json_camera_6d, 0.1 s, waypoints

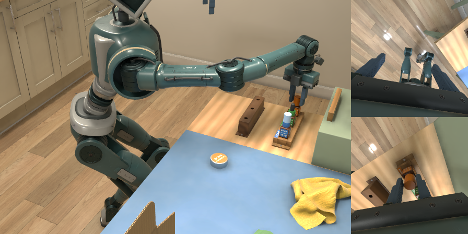R 435 -61 1551, 0 84 54, 74 37 -56, 31. L 132 -449 1753, 0 84 55, 15 54 -83, 110. Base. Camera 1687, 0 -84 -55
{"right": {"position": [0.435, -0.061, 1.551], "rotation": [0.668, -0.404, 0.625, 0.744, 0.365, -0.559], "gripper": 0.031}, "left": {"position": [0.132, -0.449, 1.753], "rotation": [0.989, -0.083, 0.124, 0.150, 0.542, -0.827], "gripper": 0.110}, "base": [0.000, 0.000, 0.000]}

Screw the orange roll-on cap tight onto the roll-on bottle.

{"right": {"position": [0.435, -0.060, 1.551], "rotation": [0.303, -0.519, 0.800, 0.953, 0.165, -0.254], "gripper": 0.031}, "left": {"position": [0.133, -0.449, 1.753], "rotation": [0.989, -0.083, 0.124, 0.150, 0.542, -0.827], "gripper": 0.110}, "base": [0.001, 0.000, 0.001]}
